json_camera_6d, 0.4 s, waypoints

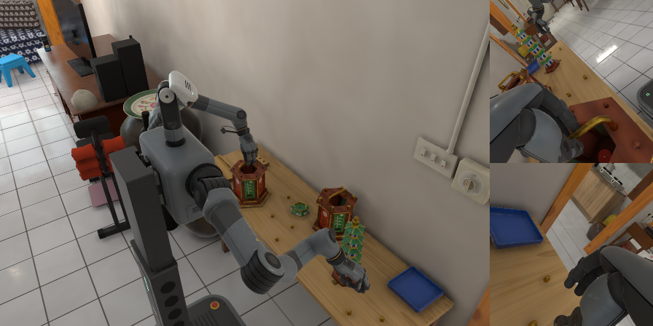R 377 427 1384, 9 81 58, 88 20 -42, 38, tips 17 20 123, 26 74 125, 6 74 124, -13 40 67. L 15 -5 1918, 4 81 59, -52 -49 70, 7, tips 16 -36 124, 25 -59 124, 6 -59 124, -14 -43 56. Base. Camera 1345, -4 -80 -59
{"right": {"position": [0.377, 0.427, 1.384], "rotation": [0.458, -0.550, 0.698, 0.884, 0.204, -0.420], "gripper": 0.038, "thumb": [0.017, 0.020, 0.123], "index": [0.026, 0.074, 0.125], "middle": [0.006, 0.074, 0.124], "ring": [-0.013, 0.040, 0.067]}, "left": {"position": [0.015, -0.005, 1.918], "rotation": [-0.856, 0.331, -0.398, -0.516, -0.487, 0.705], "gripper": 0.007, "thumb": [0.016, -0.036, 0.124], "index": [0.025, -0.059, 0.124], "middle": [0.006, -0.059, 0.124], "ring": [-0.014, -0.043, 0.056]}, "base": [0.000, 0.000, 0.000]}

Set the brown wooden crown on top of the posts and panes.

{"right": {"position": [0.377, 0.427, 1.384], "rotation": [0.458, -0.550, 0.698, 0.884, 0.204, -0.420], "gripper": 0.038, "thumb": [0.017, 0.020, 0.123], "index": [0.026, 0.074, 0.125], "middle": [0.006, 0.073, 0.124], "ring": [-0.013, 0.040, 0.066]}, "left": {"position": [0.016, -0.017, 1.910], "rotation": [-0.849, 0.337, -0.408, -0.527, -0.482, 0.699], "gripper": 0.021, "thumb": [0.016, -0.027, 0.124], "index": [0.026, -0.068, 0.124], "middle": [0.006, -0.067, 0.124], "ring": [-0.014, -0.042, 0.060]}, "base": [0.000, 0.000, 0.000]}
